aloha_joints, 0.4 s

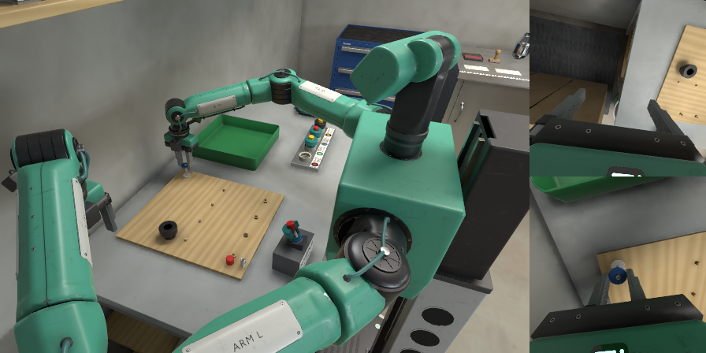R joints 93 29 -103 67 -83 81 -51, 734 -221 70, -1 -1 -100, -100 3 1, 31. L joints 104 57 -83 100 -80 106 -136, 571 341 278, 1 0 -100, 0 -100 0, 110. Torso joints 543. Camera 118 619 767, 27 -75 -60, -94 -35 2
[1.811, 0.994, -1.457, 1.739, -1.394, 1.847, -2.366, 1.00, 1.627, 0.502, -1.795, 1.171, -1.450, 1.420, -0.886, 0.28, 0.543]

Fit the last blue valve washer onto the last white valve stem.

[1.811, 0.994, -1.457, 1.739, -1.394, 1.847, -2.366, 1.00, 1.598, 0.498, -1.801, 1.164, -1.464, 1.392, -0.886, 0.24, 0.543]
